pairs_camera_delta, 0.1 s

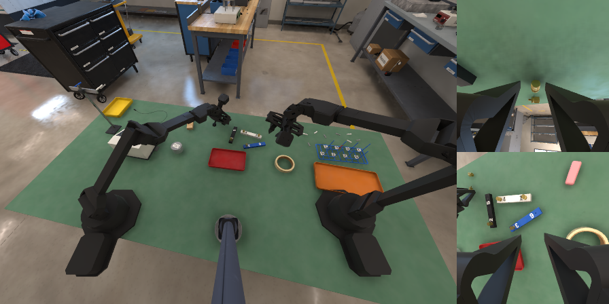R 201 -81 680, -22 33 92, 91 40 8, 30. L -27 -188 913, 33 9 94, -82 -47 33, 33. Head 0 55. Camera 1508, 0 -57 -82

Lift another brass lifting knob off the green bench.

R: position x=+0 y=+0 z=+0 | L: position x=-4 y=-4 z=+5 rotation rx=+0.0 ry=-0.2 rz=-0.3
